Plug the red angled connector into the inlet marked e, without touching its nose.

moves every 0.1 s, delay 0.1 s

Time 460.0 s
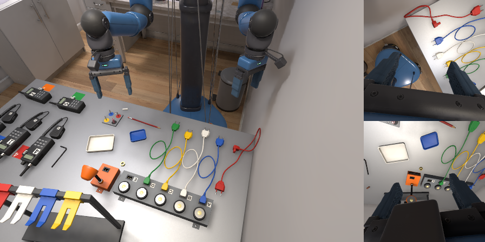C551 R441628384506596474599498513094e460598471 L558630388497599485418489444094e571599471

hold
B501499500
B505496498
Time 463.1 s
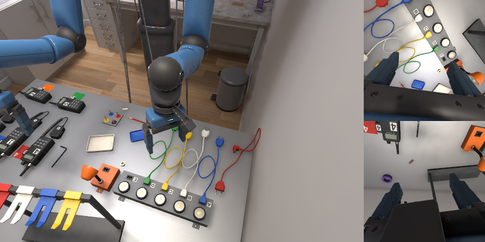C551 R371628343502596474600498500094e401598427 L487630332495599485412489455094e512599413

L515501507500476502500
L519502508500469503491
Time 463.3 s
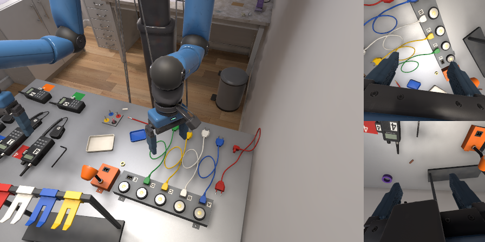C551 R371628343502596474600498500094e401598427 L489630333496599485417488446094e512600414

L522503509500465504500
L523504510500463504487
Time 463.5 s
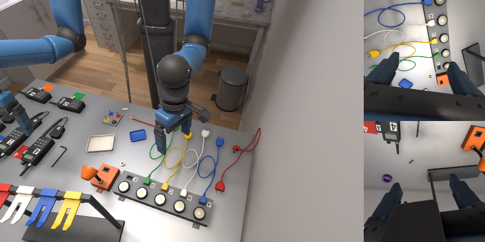C551 R371628343502596474600498500094e401598427 L493630335497599484432486428093e513600416

L524507510500462503500
L525508510499461503496
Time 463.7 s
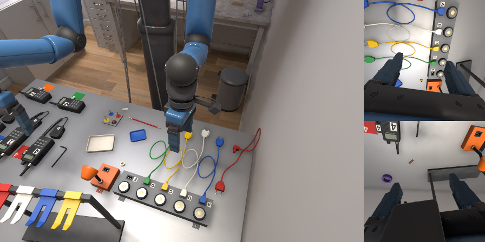C551 R371628343502596474600498500094e401598427 L500632337499599483463484409080e515601420

L525509512499461504500
L526510512499462504495
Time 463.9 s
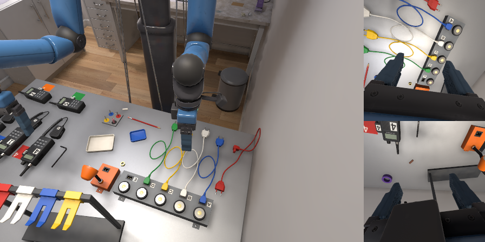C551 R371628343502596474600498500094e401598427 L504633339501599483484483403076e516602423

L527511512498462504500
L527512512498461504496
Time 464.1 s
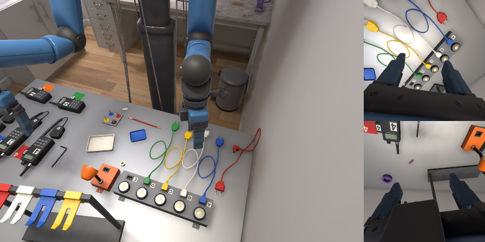C551 R371628343502596474600498500094e401598427 L511636342504598483521482404071e517602427

L526513512498461504500
L526514512498462503495
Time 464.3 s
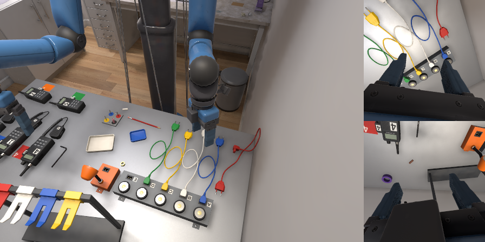C551 R371628343502596474600498500094e401598427 L516638344505598483543482412067e518602431

L527516513497462503500
L527516512497461503495
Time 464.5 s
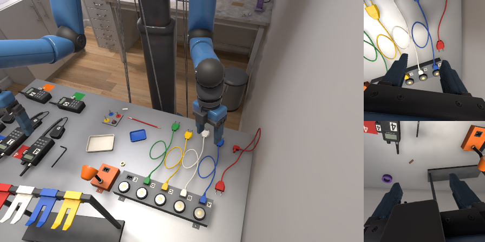C551 R371628343502596474600498500094e401598427 L523642347508598483573482434062e518602434

L526517512497462504500
L526518512496462504496
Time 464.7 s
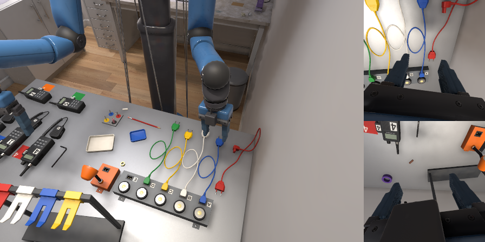C551 R371628343502596474600498500094e401598427 L528645349510598483586483452057e518602437

L526518511495462503500
L525519511496462503495
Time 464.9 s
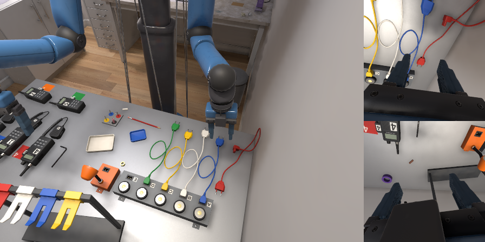C551 R371628343502596474600498500094e401598427 L534649352511598483597485480053e518602440

L524519511496462503500
L524519510495461503496
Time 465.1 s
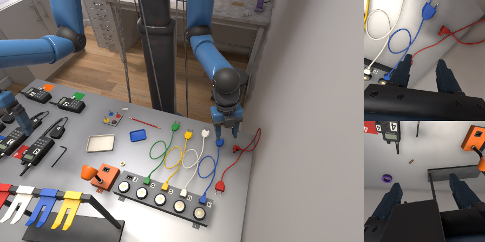C551 R371628343502596474600498500094e401598427 L541655355514598484598488516048e517602442

L524520509494461503500
L523520509494462503495
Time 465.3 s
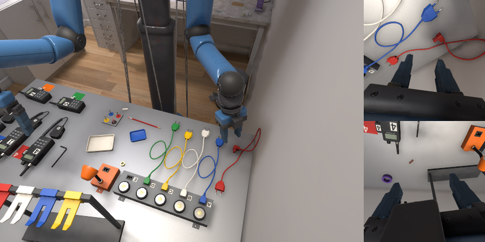C551 R371628343502596474600498500094e401598427 L545658356516598485592491538044e517602443

L521520509494462502500
L519520508494463502500
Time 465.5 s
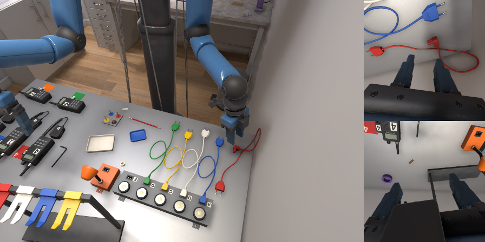C551 R371628343502596474600498500094e401598427 L551664358518597486572497569039e516602443

L517519506495466502500
L515517505495471502500
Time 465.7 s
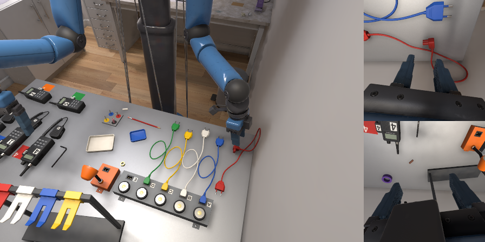C551 R371628343502596474600498500094e401598427 L555668360520597487550501587039e516602442

L514516504496481501500
L512516503498490500500
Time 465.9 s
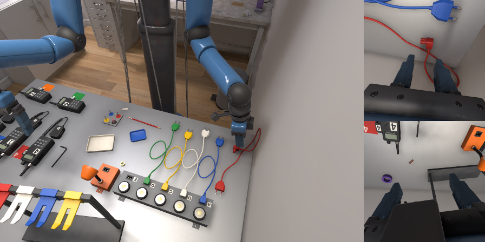C551 R371628343502596474600498500094e401598427 L558672361521597488532505595039e516602441

L507510502499495500500
hold
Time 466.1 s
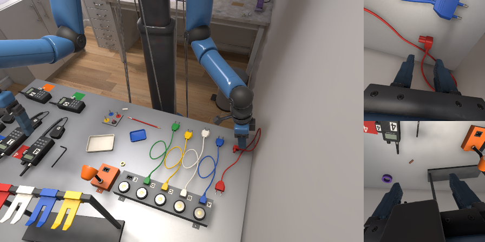C551 R371628343502596474600498500094e401598427 L560675361522597488527506596039e516602440

hold
hold
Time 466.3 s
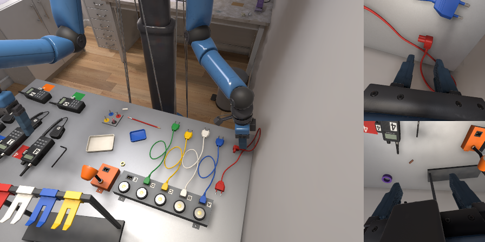C551 R371628343502596474600498500094e401598427 L561676361522597488525506597039e516602440

hold
L502505499501501501481
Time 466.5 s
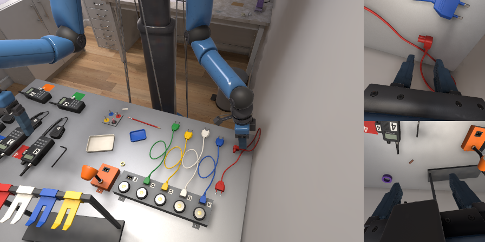C551 R371628343502596474600498500094e401598427 L561676362522597488525506597039e516602440

L504511499501501502500
L505518498501501502500
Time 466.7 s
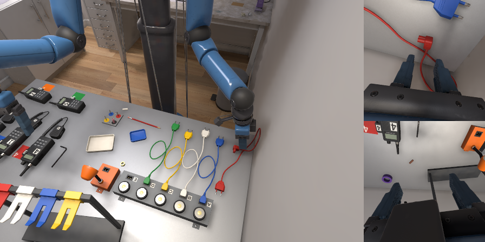C551 R371628343502596474600498500094e401598427 L561677361522597488526506596039e517602439

L506523498501501502500
L505520498
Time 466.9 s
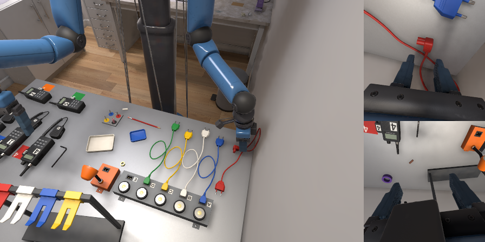C551 R371628343502596474600498500094e401598427 L563682361519598489526505596039e518602437

L503513499
L501508500
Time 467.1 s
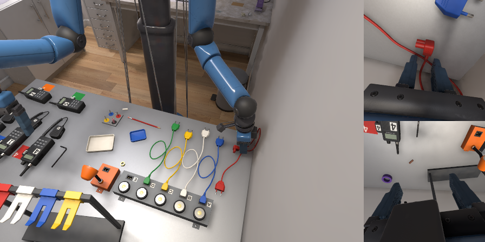C551 R371628343502596474600498500094e401598427 L564686360519598490527505596022e519602434

L501505500
hold
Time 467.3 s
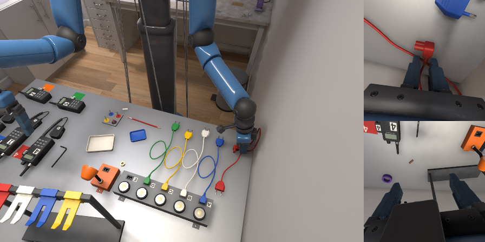C551 R371628343502596474600498500094e401598427 L564688360519598490527505596020e519602434

hold
L500500500
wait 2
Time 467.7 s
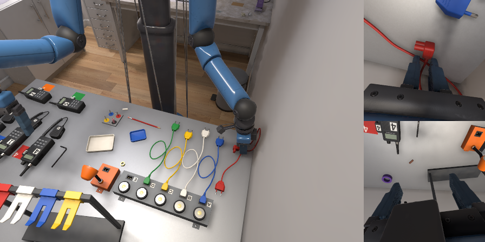C551 R371628343502596474600498500094e401598427 L564688360519598489527505596020e519602433

L501501500
L502501501500500500480
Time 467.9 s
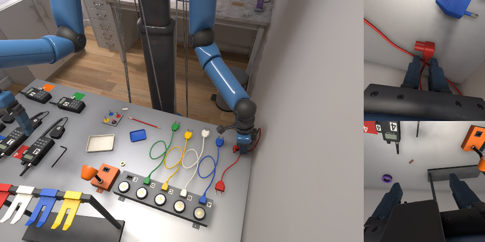C551 R371628343502596474600498500094e401598427 L564688360519598489527505596020e519602433

hold
hold
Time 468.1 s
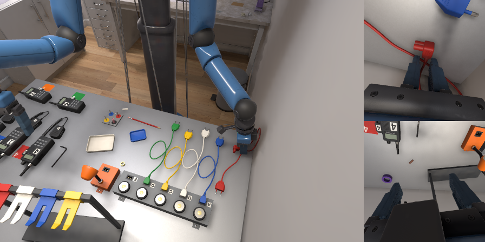C551 R371628343502596474600498500094e401598427 L565688360519598490527505596020e520602433

L500500500
hold
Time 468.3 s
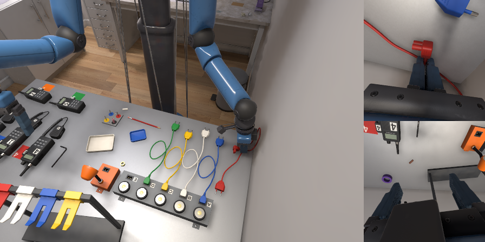C551 R371628343502596474600498500094e401598427 L565688360519598489527505596007e520602433

hold
R500500500500499500500 L500499500
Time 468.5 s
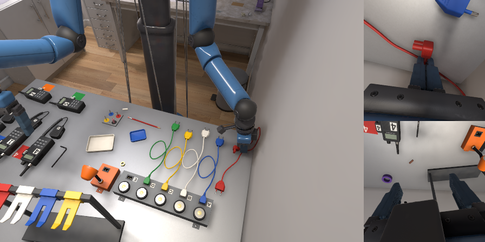C551 R371628343502596474600498500094e401598427 L565688360519598489527505596006e520602433

R503500500498494502500 L499492500
R507500500497487504491 L498483500
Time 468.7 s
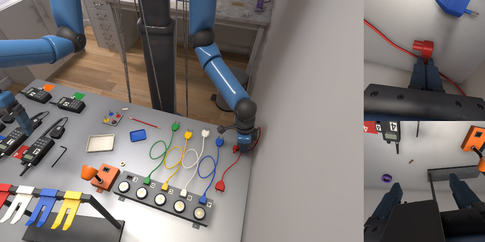C551 R371628343502596473600498502094e401598427 L565688360519598489527505596006e520602433

R512501500495478506500 L497472500
R517501500493471508481 L494462500500499501500
